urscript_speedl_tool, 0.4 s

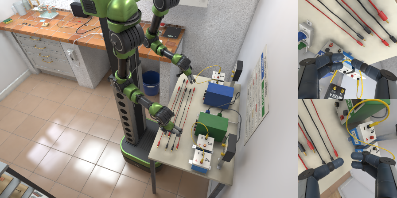R 129 1038 607, 58 81 -10, 66 -54 -53, 15, tips 0 -17 130, 12 16 130, -12 15 130. L 288 1036 1063, 45 89 -10, -17 20 97, 16, tips 0 17 130, 12 -16 131, -12 -16 131. Base. Camera 1180, -3 76 65, 100 4 0

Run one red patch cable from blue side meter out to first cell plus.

speedl(in_tool([-0.001, 0.001, 0.002, 0.00, 0.00, 0.00]), a=5) # right
rq_move(224) # right
set_thumb([0.000, 0.000, 0.000]) # right
set_index([0.000, 0.000, 0.000]) # right
set_middle([0.000, 0.000, 0.000]) # right
speedl(in_tool([-0.001, -0.002, 0.001, 0.00, 0.01, 0.00]), a=5) # left
rq_move(223) # left
set_thumb([0.000, 0.000, 0.000]) # left
set_index([0.000, 0.000, 0.000]) # left
set_middle([0.000, 0.000, 0.000]) # left
set_base([0.083, 0.125, -0.111])
